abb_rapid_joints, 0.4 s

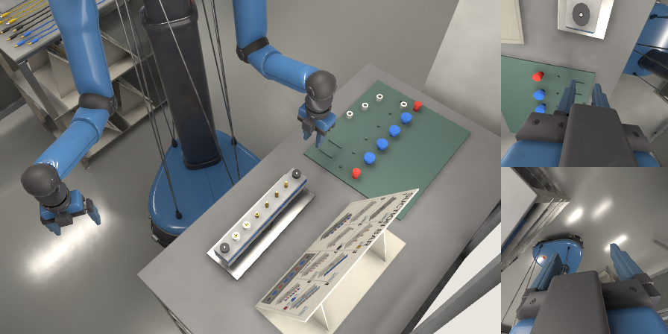R joints 24 9 105 0 -114 -24, 445 -378 144, 0 0 -100, 0 -100 0, 94. L joints 19 -6 121 0 -114 -77, 366 313 137, 1 0 -100, -85 -53 0, 33. Torso joints 743. Base. Camera 1078 -38 1207, -53 12 -84, 27 96 -4
T_ROB_R: MoveAbsJ [24.0,9.0,104.6,0.2,-113.5,-24.0], vmax, fine, tool0;
T_ROB_R: g_MoveTo 94.0;
T_ROB_L: MoveAbsJ [19.0,-6.3,120.8,0.4,-114.3,-76.6], vmax, fine, tool0;
T_ROB_L: g_MoveTo 32.9;
Set_torso [743.2];
Set_base [0.0,0.0,0.0];

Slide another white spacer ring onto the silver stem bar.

T_ROB_R: MoveAbsJ [24.0,9.0,104.6,0.1,-113.5,-23.9], vmax, fine, tool0;
T_ROB_L: MoveAbsJ [38.1,-8.6,122.3,-0.1,-113.5,-95.9], vmax, fine, tool0;
Set_base [0.1,0.0,0.0];
